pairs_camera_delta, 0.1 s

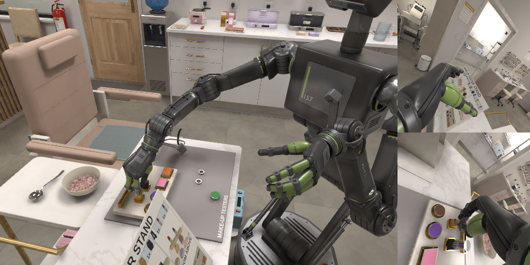R -200 182 875, -19 80 57, -52 41 -75, 8, tips 14 33 124, 23 53 124, 4 60 125, -10 43 56, -22 41 51. L 144 69 546, -96 21 16, 7 -41 91, 96, tips 15 12 123, 21 -106 124, 4 -106 125, -13 -107 122, -28 -104 102. Base. Camera 738, 2 -83 -56

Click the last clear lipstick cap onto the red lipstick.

R: position x=+0 y=+3 z=+2 rotation rx=+0.0 ry=+0.0 rz=+0.0 grip=-8 thumb thumb_x=+0 thumb_y=+22 thumb_z=-8 index index_x=-1 index_y=-5 index_z=-2 middle middle_x=+0 middle_y=-15 middle_z=-8 ring ring_x=+0 ring_y=+0 ring_z=+0 little little_x=+1 little_y=-1 little_z=+1 | L: position x=+0 y=+0 z=+0 | base forward=+0 left=+0 turn_left=+0.0
